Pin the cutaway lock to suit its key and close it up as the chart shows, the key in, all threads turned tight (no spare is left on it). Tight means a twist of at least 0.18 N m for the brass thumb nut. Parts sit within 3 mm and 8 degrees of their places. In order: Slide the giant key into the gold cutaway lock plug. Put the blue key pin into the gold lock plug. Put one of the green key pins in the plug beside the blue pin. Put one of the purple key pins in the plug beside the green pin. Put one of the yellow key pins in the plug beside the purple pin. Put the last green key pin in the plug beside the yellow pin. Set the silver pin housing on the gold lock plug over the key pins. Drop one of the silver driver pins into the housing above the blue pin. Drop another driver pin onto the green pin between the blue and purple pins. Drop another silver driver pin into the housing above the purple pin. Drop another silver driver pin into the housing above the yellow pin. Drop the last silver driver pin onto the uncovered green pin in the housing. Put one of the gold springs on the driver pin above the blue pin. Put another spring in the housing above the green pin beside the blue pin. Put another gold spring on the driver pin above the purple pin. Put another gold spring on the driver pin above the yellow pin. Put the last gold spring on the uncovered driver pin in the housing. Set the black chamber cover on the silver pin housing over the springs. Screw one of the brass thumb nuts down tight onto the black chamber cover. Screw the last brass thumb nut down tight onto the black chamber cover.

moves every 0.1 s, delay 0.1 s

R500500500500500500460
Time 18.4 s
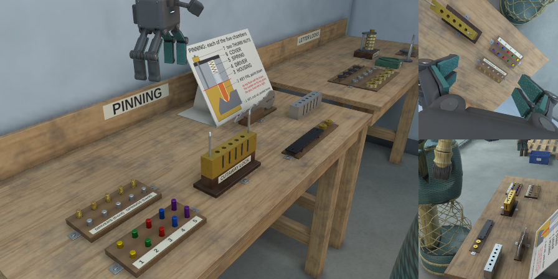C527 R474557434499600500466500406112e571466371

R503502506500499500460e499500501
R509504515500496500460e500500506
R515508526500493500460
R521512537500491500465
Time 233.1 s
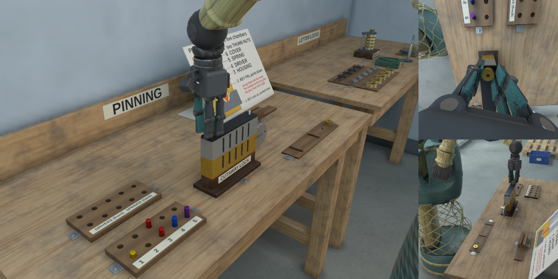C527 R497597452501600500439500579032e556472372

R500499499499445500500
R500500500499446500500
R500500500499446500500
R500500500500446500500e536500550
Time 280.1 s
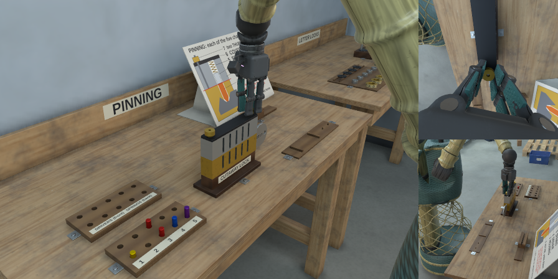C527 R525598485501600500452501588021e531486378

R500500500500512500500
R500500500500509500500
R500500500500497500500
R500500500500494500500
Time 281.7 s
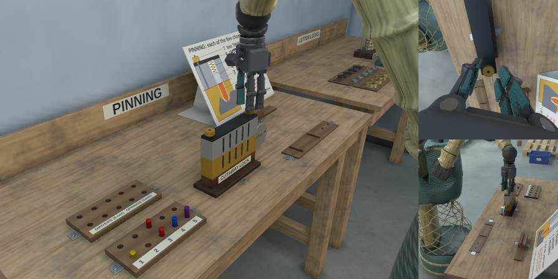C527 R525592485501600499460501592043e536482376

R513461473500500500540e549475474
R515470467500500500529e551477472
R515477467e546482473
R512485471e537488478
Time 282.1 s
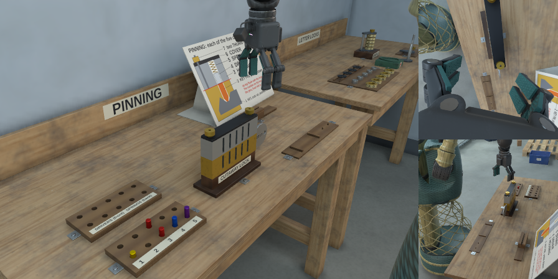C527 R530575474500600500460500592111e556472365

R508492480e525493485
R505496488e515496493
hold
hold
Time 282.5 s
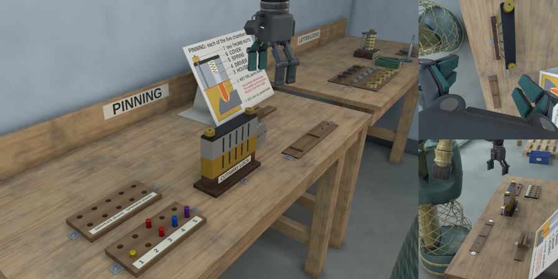C527 R534570465500600500460500592112e568469358

hold
hold
hold
hold
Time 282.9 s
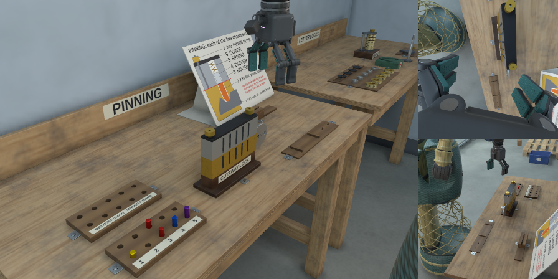C527 R534570465501600499460501592112e568468358

hold
hold
hold
hold
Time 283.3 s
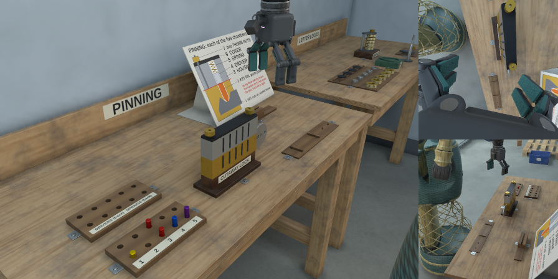C527 R534570465501600499460501592112e568468358

hold
hold
hold
hold
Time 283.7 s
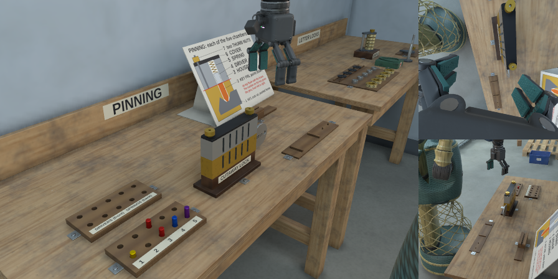C527 R534570465501600499460501592112e568468358

done
